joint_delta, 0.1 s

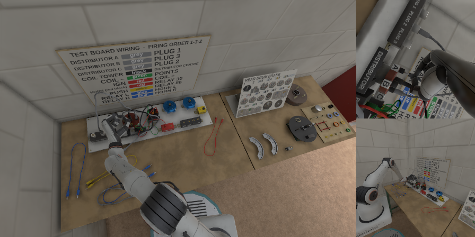R joints -47 53 90 -149 67 52, 740 424 136, 86 -49 -16, 50 87 2, 0, tips 25 52 154, 28 79 156, 9 64 88, -14 61 79, -31 59 72. Torso joints 539. Base. Camera 300 244 989, 42 -14 -89, -9 -99 11

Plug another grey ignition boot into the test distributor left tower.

R500500501500501500500t502515493i502484490m500500500r499501499l500500500 B500500500
